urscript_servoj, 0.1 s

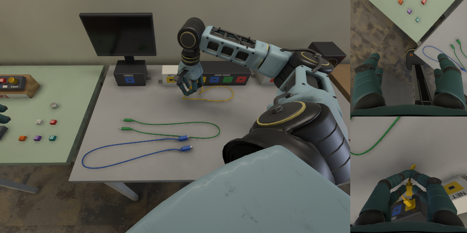R joints 34 73 -32 110 78 -100 13, 413 -378 71, -5 -2 -100, 96 27 -5, 0, tips 19 -2 130, 19 6 132, -19 13 130, -19 -11 131. L joints 120 39 -102 90 -67 97 -40, 489 173 263, 0 0 -100, 0 -100 0, 112, tips 19 66 131, 19 -66 131, -19 -66 131, -19 66 131. Torso joints 687. Base. Head -40 55. Camera 109 -48 526, 44 -37 -82, -64 -77 0
servoj([0.5908, 1.2748, -0.5649, 1.9267, 1.3580, -1.7481, 0.2260]) # right
rq_move(255) # right
set_thumb([0.019, -0.002, 0.130]) # right
set_index([0.019, 0.006, 0.132]) # right
set_middle([-0.019, 0.013, 0.130]) # right
set_ring([-0.019, -0.011, 0.131]) # right
servoj([2.0942, 0.6791, -1.7848, 1.5679, -1.1693, 1.6947, -0.7007]) # left
rq_move(0) # left
set_thumb([0.019, 0.066, 0.131]) # left
set_index([0.019, -0.066, 0.131]) # left
set_middle([-0.019, -0.066, 0.131]) # left
set_ring([-0.019, 0.066, 0.131]) # left
set_torso([0.687])
set_base([0.000, 0.000, 0.0000])
set_head([-0.6975, 0.9615])

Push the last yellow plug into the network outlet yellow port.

servoj([0.7238, 1.0612, -0.6710, 1.8053, 1.2000, -1.8177, -0.1365]) # right
set_thumb([0.018, 0.034, 0.099]) # right
set_index([0.019, -0.042, 0.077]) # right
set_middle([-0.019, -0.034, 0.084]) # right
set_ring([-0.019, 0.037, 0.083]) # right
set_base([0.000, 0.000, 0.0002])
